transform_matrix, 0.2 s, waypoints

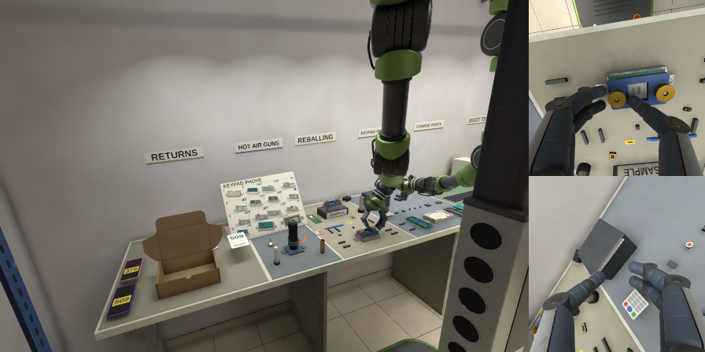R 532 -299 893, 75 -13 -65, -55 -67 -50, 32, tips 0 -25 145, 12 24 146, -12 24 146. L 382 -31 833, 0 1 -100, 24 97 1, 29, tips 0 24 145, 12 -23 147, -12 -22 147. Base. Camera -428 755 1411, 91 -30 -28, -32 -94 -7
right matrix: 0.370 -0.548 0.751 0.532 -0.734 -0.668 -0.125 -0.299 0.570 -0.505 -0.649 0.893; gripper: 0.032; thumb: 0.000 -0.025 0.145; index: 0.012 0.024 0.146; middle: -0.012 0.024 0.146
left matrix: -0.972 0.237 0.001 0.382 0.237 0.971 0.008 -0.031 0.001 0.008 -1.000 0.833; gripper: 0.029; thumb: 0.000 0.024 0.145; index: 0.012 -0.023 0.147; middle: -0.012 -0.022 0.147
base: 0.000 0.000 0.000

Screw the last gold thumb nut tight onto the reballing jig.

right matrix: 0.370 -0.548 0.750 0.532 -0.734 -0.668 -0.126 -0.299 0.570 -0.504 -0.649 0.893; thumb: 0.000 -0.025 0.146
left matrix: -0.971 0.238 0.000 0.381 0.238 0.971 0.007 -0.031 0.002 0.007 -1.000 0.833; gripper: 0.022; thumb: 0.000 0.020 0.145; index: 0.012 -0.018 0.147; middle: -0.012 -0.018 0.147
